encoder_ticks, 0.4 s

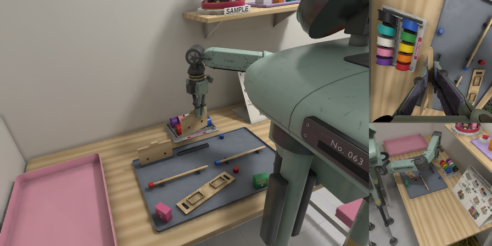R joints 41 107 -82 96 -71 96 126, 727 85 173, -1 0 -100, -93 -37 1, 9. Torso joints 619. Base. Camera -148 392 668, 83 -23 -51, -30 -95 -7
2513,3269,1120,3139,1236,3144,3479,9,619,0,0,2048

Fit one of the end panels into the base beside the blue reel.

2489,3256,1122,3029,1205,3179,3196,0,619,0,0,2048
